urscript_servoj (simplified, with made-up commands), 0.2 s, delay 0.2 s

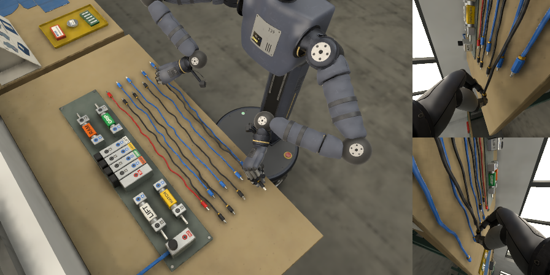R joints 87 41 -127 131 25 -109 81, 418 -285 50, 3 -73 -68, 100 5 -1, 1, tips 14 36 124, 16 59 125, 7 45 64, -10 42 57, -22 42 52. L joints 44 62 -78 132 1 -103 47, 424 349 50, 5 73 -68, -100 7 1, 1, tips 14 -36 125, 16 -58 126, 7 -45 63, -10 -42 57, -22 -42 51. Torso joints 670. Base. Camera 906 605 1155, -35 -40 -85, -78 63 2
right: servoj([1.5120, 0.7220, -2.2176, 2.2849, 0.4284, -1.8961, 1.4091])
right: rq_move(253)
right: set_thumb([0.014, 0.036, 0.124])
right: set_index([0.016, 0.059, 0.125])
right: set_middle([0.007, 0.045, 0.064])
right: set_ring([-0.010, 0.042, 0.057])
right: set_little([-0.022, 0.042, 0.052])
left: servoj([0.7596, 1.0776, -1.3620, 2.3024, 0.0175, -1.7908, 0.8166])
left: rq_move(252)
left: set_thumb([0.014, -0.036, 0.125])
left: set_index([0.016, -0.058, 0.126])
left: set_middle([0.007, -0.045, 0.063])
left: set_ring([-0.010, -0.042, 0.057])
left: set_little([-0.022, -0.042, 0.051])
set_torso([0.670])
set_base([0.000, 0.000, 0.0000])

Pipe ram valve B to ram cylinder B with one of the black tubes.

right: servoj([1.6718, 0.9446, -2.0455, 2.3251, 0.7566, -1.6731, 1.2537])
right: rq_move(255)
right: set_thumb([0.015, 0.049, 0.120])
right: set_index([0.018, 0.047, 0.121])
right: set_ring([-0.010, 0.042, 0.056])
right: set_little([-0.021, 0.042, 0.051])
left: servoj([0.8729, 1.0545, -1.1366, 2.3160, 0.5087, -1.8441, 0.8048])
left: rq_move(255)
left: set_thumb([0.016, -0.051, 0.120])
left: set_index([0.018, -0.043, 0.121])
left: set_ring([-0.010, -0.043, 0.056])
left: set_little([-0.021, -0.041, 0.052])
set_base([0.000, 0.000, -0.0004])
